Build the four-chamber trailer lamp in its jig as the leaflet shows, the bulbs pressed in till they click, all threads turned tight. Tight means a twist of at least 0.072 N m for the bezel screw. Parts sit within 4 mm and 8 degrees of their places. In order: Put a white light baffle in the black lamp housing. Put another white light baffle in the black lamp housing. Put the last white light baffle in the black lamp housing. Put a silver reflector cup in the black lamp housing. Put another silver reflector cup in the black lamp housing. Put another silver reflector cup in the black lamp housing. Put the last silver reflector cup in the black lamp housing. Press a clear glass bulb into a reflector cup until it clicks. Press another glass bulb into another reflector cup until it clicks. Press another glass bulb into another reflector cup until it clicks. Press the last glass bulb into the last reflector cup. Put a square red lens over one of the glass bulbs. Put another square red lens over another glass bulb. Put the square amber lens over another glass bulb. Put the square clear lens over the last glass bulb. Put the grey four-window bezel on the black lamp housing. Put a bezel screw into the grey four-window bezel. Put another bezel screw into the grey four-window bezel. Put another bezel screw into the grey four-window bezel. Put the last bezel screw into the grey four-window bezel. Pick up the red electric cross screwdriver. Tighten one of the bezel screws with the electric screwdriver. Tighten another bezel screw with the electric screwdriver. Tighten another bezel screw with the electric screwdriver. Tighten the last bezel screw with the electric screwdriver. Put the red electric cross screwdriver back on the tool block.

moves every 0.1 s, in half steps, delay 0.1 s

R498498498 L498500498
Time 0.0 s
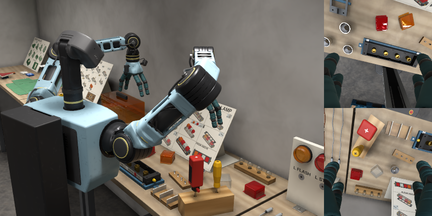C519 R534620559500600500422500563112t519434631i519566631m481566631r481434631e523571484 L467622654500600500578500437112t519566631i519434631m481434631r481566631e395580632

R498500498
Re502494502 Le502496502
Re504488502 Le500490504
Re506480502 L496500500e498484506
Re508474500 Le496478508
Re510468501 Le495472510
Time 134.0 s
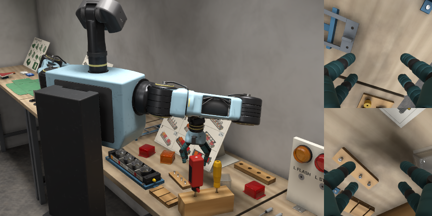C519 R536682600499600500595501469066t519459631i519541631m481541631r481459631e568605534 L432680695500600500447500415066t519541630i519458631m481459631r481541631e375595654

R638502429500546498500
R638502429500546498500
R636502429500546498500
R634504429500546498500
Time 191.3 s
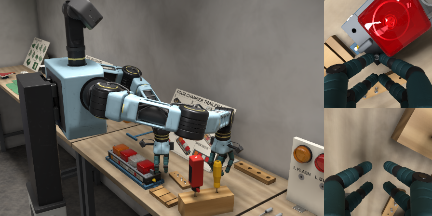C519 R556679575500600500427500432016t519484631i519516631m481516631r481484631e520605510 L498690596499600501506500600005t518509631i519487631m481494631r481508631e462609658

R545500490500566498500 Lt500503500i500497500m500497500r500504500
R551500487500574498500 Lt500505500i500495500m500495500r500506500
R551500487500576500500 L498496500t500506500i500494500m500493500
R545498488500568500500 L498476500t500504500r500504500
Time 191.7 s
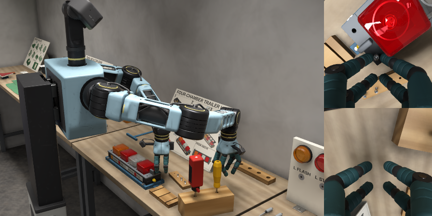C519 R563680574500600500410500457016t519484631i519516631m481516631r481484631e521605512 L498690596499600501506500600010t518512631i519485631m481491631r481511631e462609658

R534498492500554500500 L496452504i500498500
R522498495500534498500 L489434515i500504500
L476432531t500499500
R502498500500508498500 L458450564
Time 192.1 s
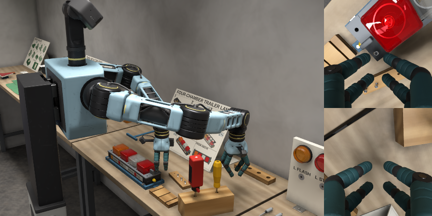C519 R569680572499600500401499487016t519484631i519516631m481516631r481484631e521606515 L498685597499600500506500600018t518515631i519482631m481486631r481514631e462606659

L441472595
L427488618
L419496632500500500500
L415498634
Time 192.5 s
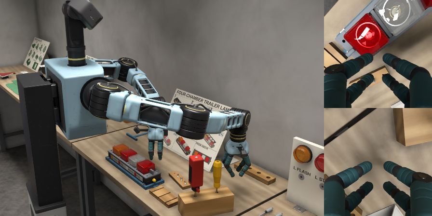C519 R570680572500600500400500490016t519484631i519516631m481516631r481484631e521606515 L493679606499600500506500600013t518514631i519485631m481486631r481515631e455602672

L414498635e388478604
L415498634e379472595
L415498634500500500500
L417498634
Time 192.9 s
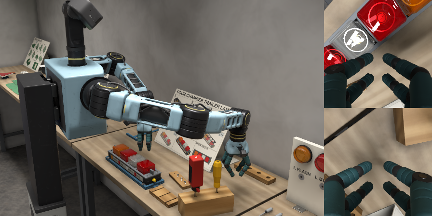C519 R570680572500600500400500490016t519484631i519516631m481516631r481484631e521606515 L479678629500600500506500600013t518514631i519485631m481486631r481515631e439598689

L417498630
L428500614
L439500593
R498498498 L461500560
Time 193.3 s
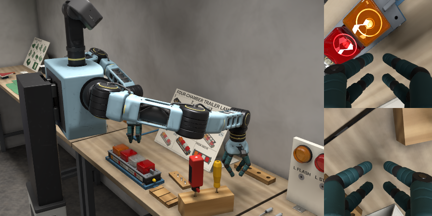C519 R570680572500600500400500490016t519484631i519516631m481516631r481484631e521606515 L468678646501600500506500600013t518514631i519485631m481486631r481515631e415596699

hold
hold
hold
hold
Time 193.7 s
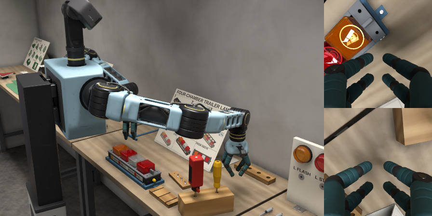C519 R570680572500600500400500490016t519484631i519516631m481516631r481484631e521606515 L461678656500600500506500600013t518514631i519485631m481486631r481515631e406596701

hold
hold
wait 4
B498502500
B494510500
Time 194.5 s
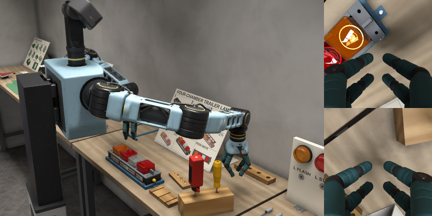C519 R570680572500600500400500490016t519484631i519516631m481516631r481484631e521606515 L461678656500600500506500600013t518514631i519485631m481486631r481515631e406596701

B487522500
B479534501
L490500507 B473543501
B468550502
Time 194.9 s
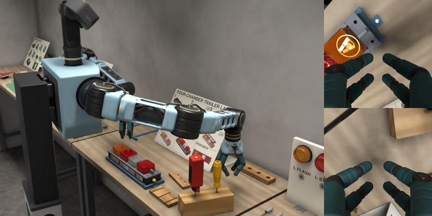C519 R565680575500600501400500491016t519484631i519516631m481516631r481484631e514606519 L457678658499600501506499600013t518514631i519485631m481486631r481515631e397596706

B466555501
B464557501
B465556501
B467552502
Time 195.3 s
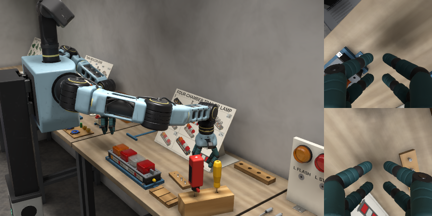C519 R539679590500600500401500490016t519484631i519516631m481516631r481484631e492606533 L431678674500600500506500600013t518514631i519485631m481486631r481515631e375596718

B472546502
B477537501
B483527500
B490515500
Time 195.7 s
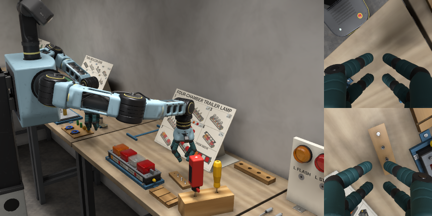C519 R519679603501600500401501490016t519484631i519516631m481516631r481484631e472606545 L410678686500600500505500600013t518514631i519485631m481486631r481515631e355596730

L504498492
hold
hold
hold
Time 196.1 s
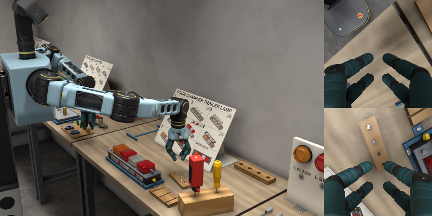C519 R516680605500600500401500490016t519484631i519516631m481516631r481484631e468606547 L407678687500600500505500600013t518514631i519485631m481486631r481515631e352596732

hold
R492512506500510500500
R494530508500520500500
R496546508500528500500
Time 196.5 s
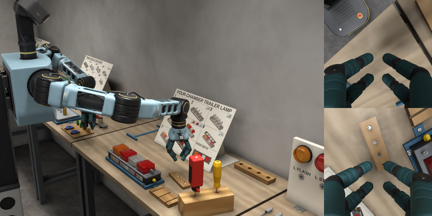C519 R516680605500600500400500490016t519484631i519516631m481516631r481484631e468606547 L407678687500600500505500600013t518514631i519485631m481486631r481515631e351596732

R498546508500528500500
R496534504500520500500
R496516504500512498500
hold
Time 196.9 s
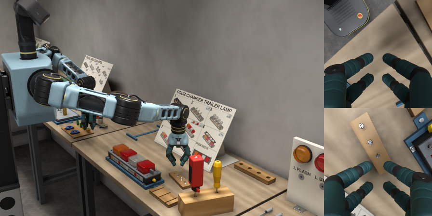C519 R516687606500600500400500504016t519484631i519516631m481516631r481484631e468609550 L407678687500600500505500600013t518514631i519485631m481486631r481515631e351596732

R496500500
hold
hold
hold
hold
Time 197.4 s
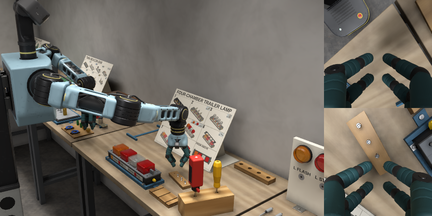C519 R515687606501600500400501507016t519484631i519516631m481516631r481484631e468610550 L407678687500600500505500600013t518514631i519485631m481486631r481515631e351596732

R498498498
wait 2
R500516498500500502500
R500534496
R500546496
R500546496
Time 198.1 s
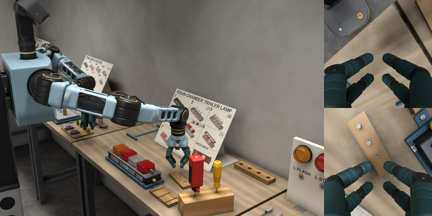C519 R516689606500600500400500506016t519484631i519516631m481516631r481484631e468610551 L407678687500600500505500600013t518514631i519485631m481486631r481515631e351596732

R498544498
R498538500
R498526500
hold
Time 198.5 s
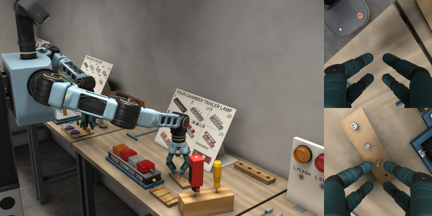C519 R516696606499600500400499507016t519484631i519516631m481516631r481484631e467614553 L407678687500600500505500600013t518514631i519485631m481486631r481515631e351596732

hold
R498500498
hold
hold
Rt500504500i500495500m500495500r500504500
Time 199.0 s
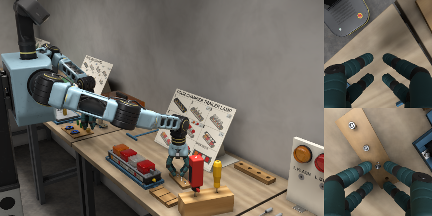C519 R516698606500600500400500506016t519484631i519516631m481516631r481484631e467615554 L407678687500600500505500600013t518514631i519485631m481486631r481515631e351596732

hold
Rt500504500i500495500m500495500r500504500
Rt500504500i500495500m500495500r500504500
Rt500504500i500495500m500495500r500504500
Rt500499500i500499500m500495500r500504500
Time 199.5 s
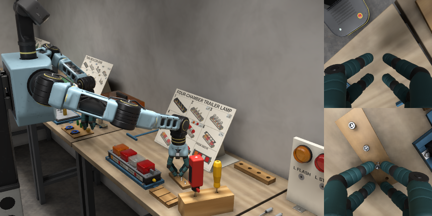C519 R516698606500600500400500506007t519488631i519511631m481510631r481488631e467615554 L407678687500600500505500600013t518514631i519485631m481486631r481515631e351596732

Ri500500499m500495500r500504500
Rr500504500
Rr500504500
Rt500503499i500495498m500496498r500502498
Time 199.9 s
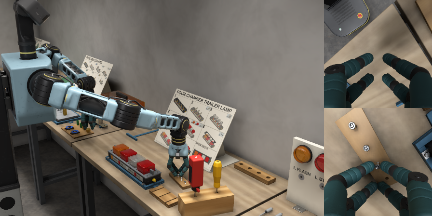C519 R516698606500600500400500506008t519487631i519511631m481506632r481492631e467615554 L407678687500600500505500600013t518514631i519485631m481486631r481515631e351596732

hold
Ri500495499
Rr500503499
hold
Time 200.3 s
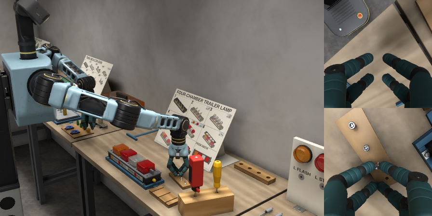C519 R516698606500600500400500506006t519488631i519510631m481505631r481492630e467615554 L407678687500600500505500600013t518514631i519485631m481486631r481515631e351596732

hold
R498478500
R496458502
R483444511498500500500
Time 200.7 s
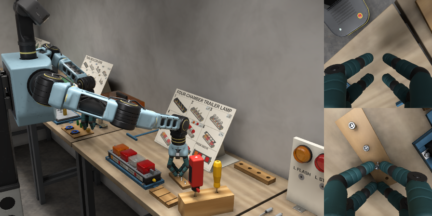C519 R516698606500600500400500506006t519488631i519510631m481505631r481492631e467614554 L407678687500600500505500600013t518514631i519485631m481486631r481515631e351596732

R467442526494502502500
R441444551490504503500
R416450573486506505500
R397458590484508505500
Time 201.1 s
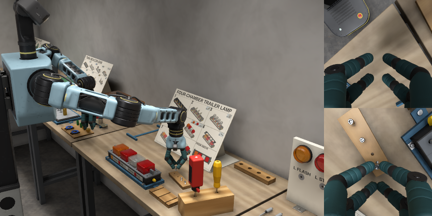C519 R512690609499600498400500507006t519488631i519510631m481505631r481492631e468611552 L407678687500600500505500600013t518514631i519485631m481486631r481515631e351596732

R386466598482508505500
R384470602480510505500
R382474604480510505500
R382476604480510505500
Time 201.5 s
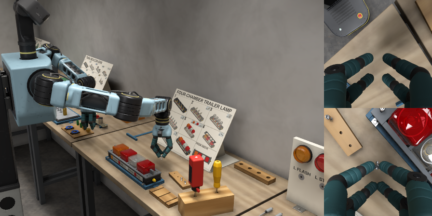C519 R498684621497599490401498511006t519488631i519510631m481505631r481492631e469609561 L407678687500600500505500600013t518514631i519485631m481486631r481515631e351596732

R380476604480508503500
R382476604482508503500
R382476604482508503500
R382480604482508503500
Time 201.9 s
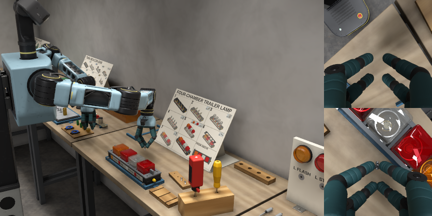C519 R478680639495597478401498517006t519488631i519510631m481505631r481492631e466610578 L407678687500600500505500600013t518514631i519485631m481486631r481515631e351596732

R382488602480508503500
R387512596482508503500
R399536587484508503500
R427558560
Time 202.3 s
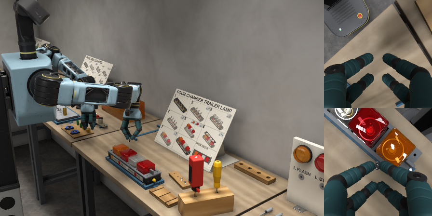C519 R460678655492594468402499521006t519488631i519510631m481505631r481492631e456610598 L407678688500600500505500600013t518514631i519485631m481486631r481515631e351596732

R456568534494502500500
R481554511
hold
R498512496
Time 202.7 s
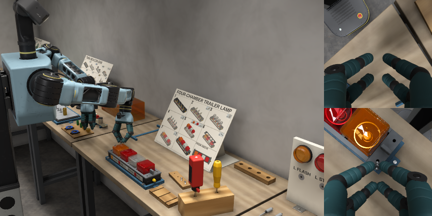C519 R451687663490592463403499524006t519488631i519510631m481505631r481492631e443615610 L407678688500600500505500600013t518514631i519485631m481486631r481515631e352596732

hold
hold
hold
hold
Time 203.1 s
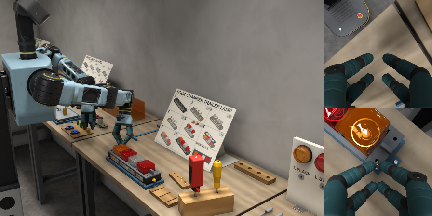C519 R451689663491592463403500523006t519488631i519510631m481505631r481492631e442616611 L407678688500600500505500600013t518514631i519485631m481486631r481515631e351596732

hold
hold
R500498494
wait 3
R498502496496500500500
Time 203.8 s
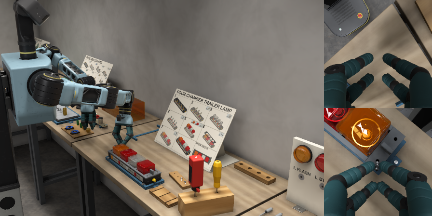C519 R451689663491593463403500523006t519488631i519510631m481505631r481492631e442616610 L407678688500600500505500600013t518514631i519485631m481486631r481515631e351596732

R496504494494500498500
R496506494494500498500
R496506494
R498504496
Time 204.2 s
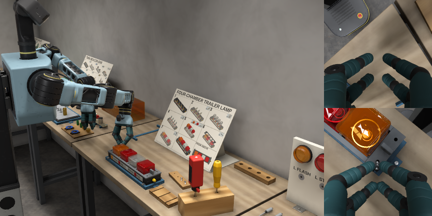C519 R451690662491592461403501523006t519488631i519510631m481505631r481492631e440616612 L407678688500600500505500600013t518514631i519485631m481486631r481515631e351596732

hold
hold
hold
hold
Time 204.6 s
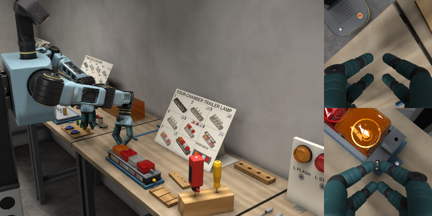C519 R451691662492591460403501523006t519488631i519510631m481505631r481492631e439616613 L407678688500600500505500600013t518514631i519485631m481486631r481515631e351596732

R498498496504500498500
R498496494508500498500
R498496492512500497500
R498496492514500497500
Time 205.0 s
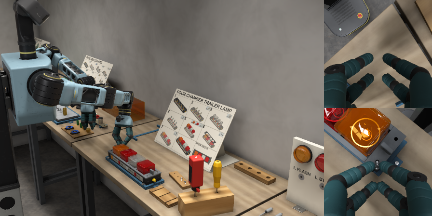C519 R451690662492592462403502523006t519488631i519510631m481505631r481492631e440616611 L407678688500600500505500600013t518514631i519485631m481486631r481515631e351596732

R496496492514500497500
R496496492516500497500
R496496492516500497500
R498498492518500497500
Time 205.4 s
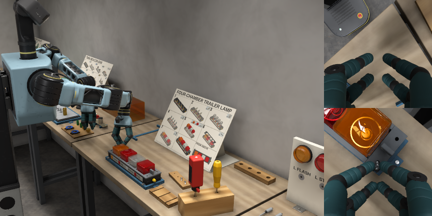C519 R451690662494594468403502523006t519488631i519510631m481505631r481492631e447616605 L407678687500600500505500600013t518514631i519485631m481486631r481515631e351596732

R498498492518500497500
R498498492520500497500
R497498490520500497500
R497498490520500497500
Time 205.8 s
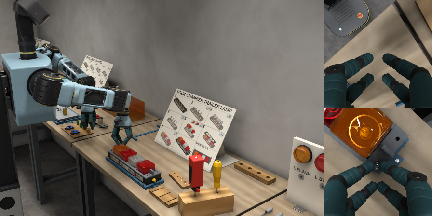C519 R450690661496597478403501523006t519488631i519510631m481505631r481492631e453616599 L407678688500600500505500600013t518514631i519485631m481486631r481515631e351596732

R496500492520500497500
R496500492518500497500
hold
hold
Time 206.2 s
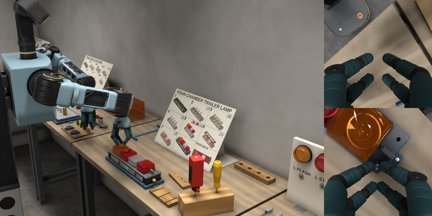C519 R450690661498599487403501523006t519488631i519510631m481505631r481492631e457616593 L407678688500600500505500600013t518514631i519485631m481486631r481515631e351596732

hold
hold
hold
Rt500501500i500498499m500499499r500501499
